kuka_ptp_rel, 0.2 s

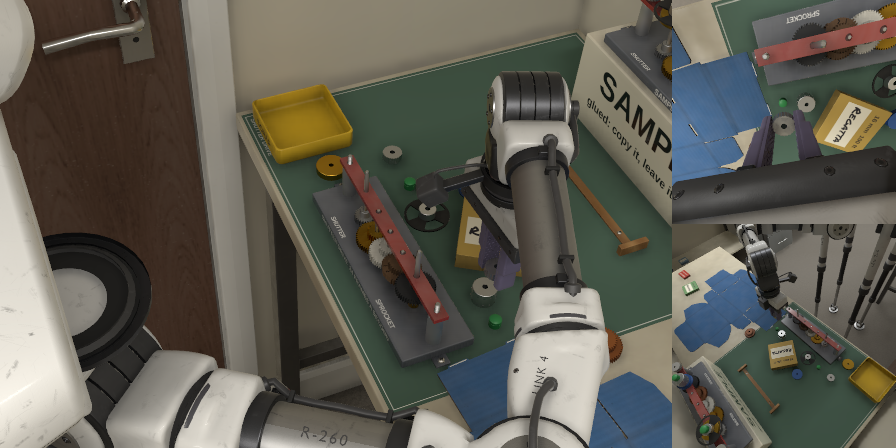R joints 48 95 -80 113 99 -98 -114, 680 69 102, 0 -1 -100, 0 100 -1, 24. Torso joints 575. Base. Camera 246 -487 908, 27 62 -74, 92 -39 1

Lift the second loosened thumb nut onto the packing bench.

PTP_REL {A1 -3.60, A2 -0.62, A3 -2.57, A4 -7.96, A5 -2.44, A6 1.16, A7 3.56}
GRIP(14.8)
SET_torso({t1 1.3})
